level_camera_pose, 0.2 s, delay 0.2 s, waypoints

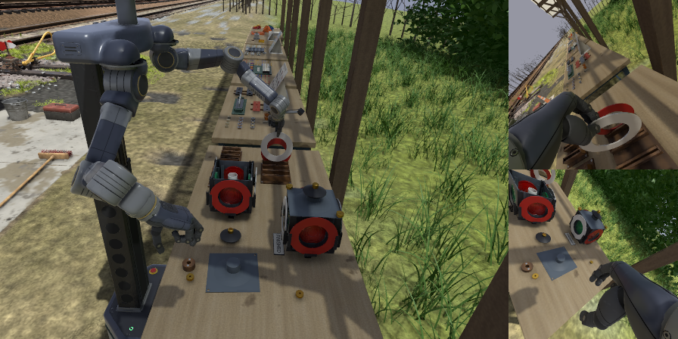R -161 539 592, 0 100 0, 88 0 48, 58, tips 15 10 124, 24 83 125, 6 83 125, -10 40 66, -21 39 59. L 148 626 1507, 0 99 12, -4 12 -99, 0, tips 15 -42 123, 24 -52 126, 6 -52 125, -10 -43 56, -22 -41 51. Base. Camera 841, 2 48 87, 100 -5 0
R460635398500600500588500548058t500500500i500500500m500500500r500500500l500500500 L537657627500599512496512401000t500500500i500500500m500500500r500500500l500500500 B500500500

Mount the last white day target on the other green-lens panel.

R459635398500600499588500548057 L526644614503599512473512404001t510450458i491530481m497527479l501501501
